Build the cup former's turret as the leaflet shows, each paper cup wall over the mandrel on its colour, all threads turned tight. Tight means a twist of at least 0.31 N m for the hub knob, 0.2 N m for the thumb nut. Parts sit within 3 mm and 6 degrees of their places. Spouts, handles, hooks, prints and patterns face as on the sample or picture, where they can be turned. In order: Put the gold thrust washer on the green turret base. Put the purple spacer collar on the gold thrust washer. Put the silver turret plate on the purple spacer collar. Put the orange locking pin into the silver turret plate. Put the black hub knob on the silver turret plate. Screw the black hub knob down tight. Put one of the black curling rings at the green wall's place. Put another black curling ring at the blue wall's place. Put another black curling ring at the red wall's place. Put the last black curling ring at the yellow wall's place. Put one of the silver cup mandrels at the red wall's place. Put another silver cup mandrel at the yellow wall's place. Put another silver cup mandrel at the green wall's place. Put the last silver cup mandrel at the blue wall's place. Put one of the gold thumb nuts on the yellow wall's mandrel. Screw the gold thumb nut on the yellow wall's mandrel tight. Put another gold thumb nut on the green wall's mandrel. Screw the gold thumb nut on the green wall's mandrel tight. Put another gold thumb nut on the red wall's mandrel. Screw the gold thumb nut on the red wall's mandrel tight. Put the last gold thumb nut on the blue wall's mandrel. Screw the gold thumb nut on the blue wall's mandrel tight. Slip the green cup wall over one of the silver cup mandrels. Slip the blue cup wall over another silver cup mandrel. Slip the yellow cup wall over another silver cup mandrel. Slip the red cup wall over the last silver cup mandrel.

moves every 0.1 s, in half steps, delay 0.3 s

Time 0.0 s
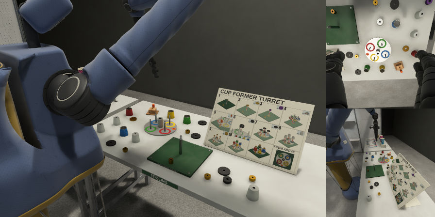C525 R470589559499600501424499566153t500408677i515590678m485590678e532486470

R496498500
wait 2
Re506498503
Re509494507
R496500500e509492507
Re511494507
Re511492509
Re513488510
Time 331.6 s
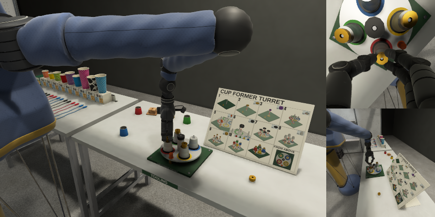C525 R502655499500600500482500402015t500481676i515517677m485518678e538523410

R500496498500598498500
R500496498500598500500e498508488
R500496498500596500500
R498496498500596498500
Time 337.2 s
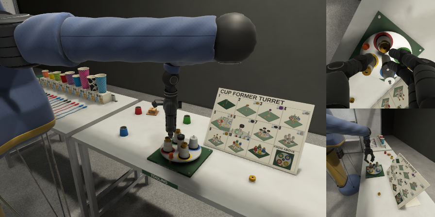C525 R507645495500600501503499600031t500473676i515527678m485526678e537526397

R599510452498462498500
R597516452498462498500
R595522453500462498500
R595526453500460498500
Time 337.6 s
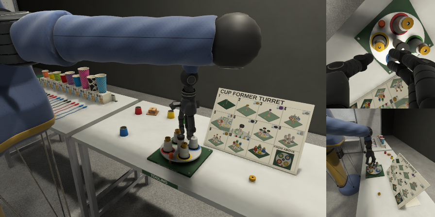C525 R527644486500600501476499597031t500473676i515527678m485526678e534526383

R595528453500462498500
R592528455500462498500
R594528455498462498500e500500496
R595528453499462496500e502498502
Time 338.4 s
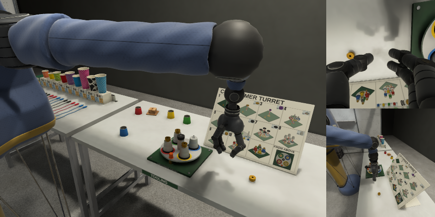C525 R569656466500600500428500569031t500473676i515527678m485526678e531529373

R558532471498476498500
R536526482500484498500
R517516490500492496500
R502506496
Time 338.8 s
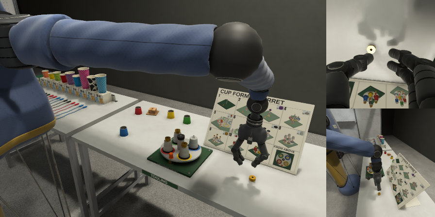C525 R588663456499600500413500549032t500473676i515527678m485526678e532530376

hold
hold
R498496502500500500500
hold
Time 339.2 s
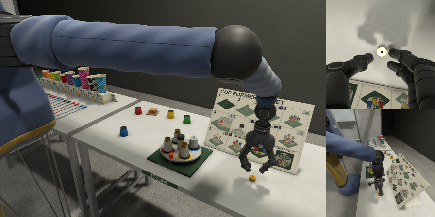C525 R594668453500600500409500542032t500473676i515527678m485526678e533531378

hold
R498504500
R496514500
R496530500
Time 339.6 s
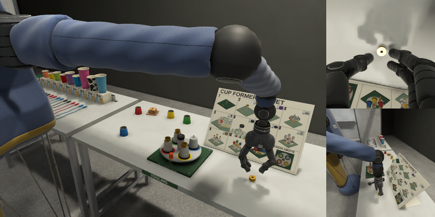C525 R594668454500600500409501542032t500473676i515527678m485526678e533532378

R498540498e507512527
R498540500502500500500e507510527
R496530500
R496518498
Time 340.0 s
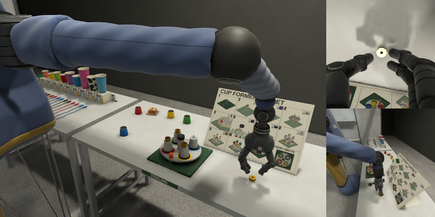C525 R594671454500600499409501542032t500473676i515527678m485526678e533533380

R496508498
hold
hold
hold
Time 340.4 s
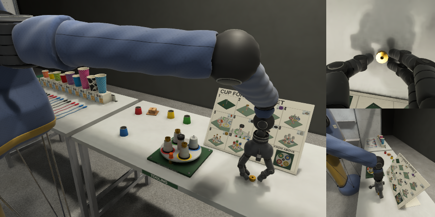C525 R594679454500600500409500542032t500473676i515527678m485526678e534534383

Rt500504500i500496500m500495500
hold
Rt500504500i500496500
Rt500504500i500496500m500495500
Rt500504500i500496500
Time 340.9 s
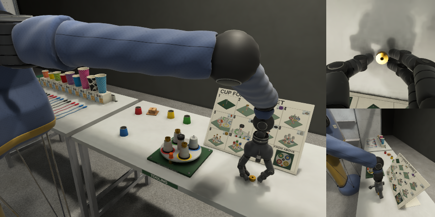C525 R594679454500600500409500542030t500473676i515526678m485525678e534534383

Rt500504500i500496500m500495500
Rt500501500i500499500m500499500
Rt500505498i500497498m500497498
Rt500508496i500494497m500494497
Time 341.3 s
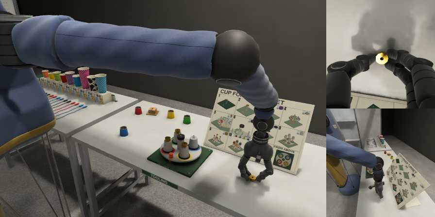C525 R594679454500600500409500542020t500478677i515521678m485520678e534534383

Rt500509496m500493497
R496492501500498500500i500493498m500493498
R494484503500496500500
R485474510500492500500
R473466521500486500500
R460462531500476500500
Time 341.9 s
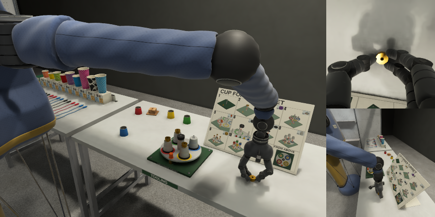C525 R594679454500600500409500541018t500480676i515520677m485519678e534534383

R448460542500468500500
R441464549500464500500
R439468551500462500500
R439468553500460500500e507486523
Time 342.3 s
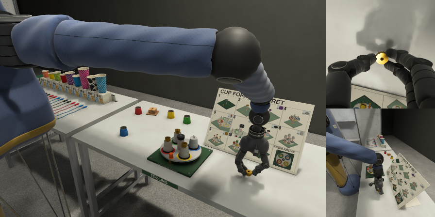C525 R589674458500600500405500531018t500480676i515520677m485519678e534532381

R439466551500460502500
R439466549500462502500
R437468551500462500500
R437468551500462500500
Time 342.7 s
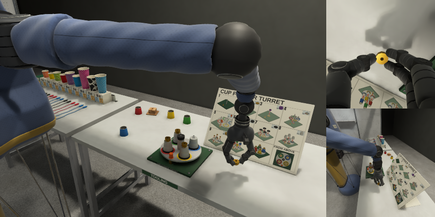C525 R577667469501600501400501503018t500480676i515520677m485519678e534530382

R437468549500462500500
R439468551500462502500
R439468551500462502500e507480541
R439468551500462500500
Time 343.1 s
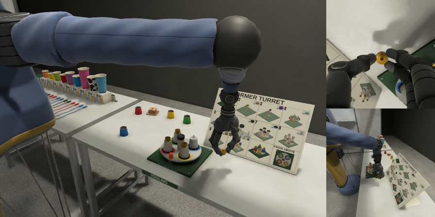C525 R565661480501600500403501475018t500480676i515520677m485519678e535527386

R439466551500462500500
R437468551500460502500
R439470551500462502500
R444476545500466500500
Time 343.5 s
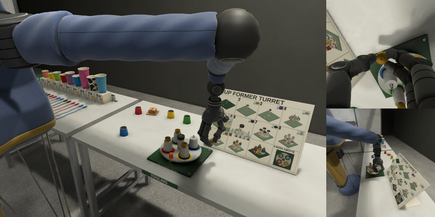C525 R552655491501600500414501449018t500480676i515520677m485519678e536524393

R453482538500470500500e503490539
R464492528500478500500e502490532
R476498517500486500500
R487500506
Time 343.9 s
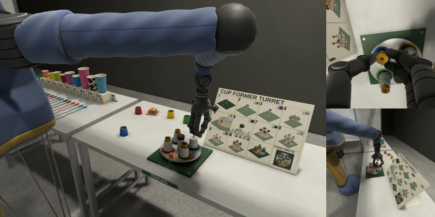C525 R540649501500600500432500427018t500480676i515520677m485519678e537521402

hold
hold
hold
R498498500500500502500
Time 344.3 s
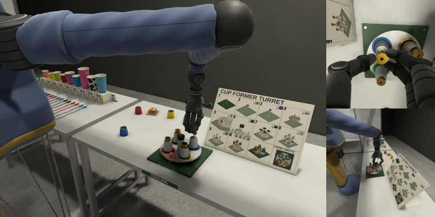C525 R535649506500600500441500420018t500480676i515520677m485519678e538520407

R498500500498500502500
R498504500496500501500
R496506500
R496506498
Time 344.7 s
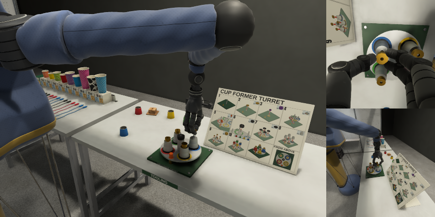C525 R535649506500600500441500420018t500480676i515520677m485519678e538520407

R496506498
R498506498
R498506500
R496506500
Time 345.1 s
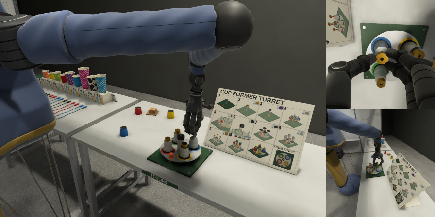C525 R535651506499600498441498420018t500480676i515520677m485519678e538520409

R496508500
R498508500
R498506500
R498502500
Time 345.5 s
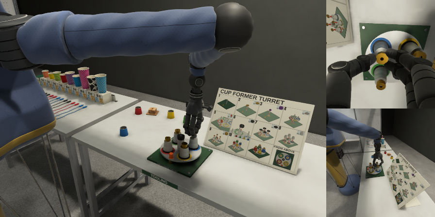C525 R535653505499600498441498420018t500480676i515520677m485519678e538521410

R498496500
hold
hold
hold
